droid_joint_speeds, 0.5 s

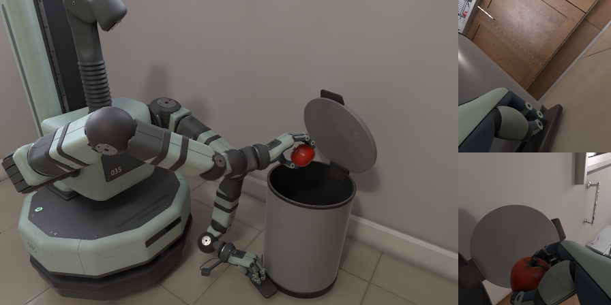R joints 123 -9 44 83 -26 31 -57, 548 251 443, 54 64 -54, 18 54 82, 54, tips 12 7 104, 17 73 106, 3 73 105, -10 71 102. L joints 75 3 10 90 -46 97 -52, 500 148 25, 66 9 -75, -74 -14 -66, 0, tips 11 -39 103, 19 -40 105, 3 -43 105, -11 -41 103. Torso joints 24. Camera 833 -460 841, -53 71 -47, 81 59 0

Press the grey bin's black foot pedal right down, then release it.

[0.01, -0.04, 0.00, -0.04, 0.02, -0.03, 0.00, 0.51, 0.000, -0.028, 0.004, -0.001, 0.015, 0.001, -0.001, 0.009, 0.002, -0.001, 0.004, 0.001, 0.00, 0.00, 0.00, 0.00, 0.00, 0.00, 0.00, 1.00, 0.000, 0.000, 0.000, 0.000, 0.000, 0.000, 0.000, 0.000, 0.000, 0.000, 0.000, 0.000, 0.000]
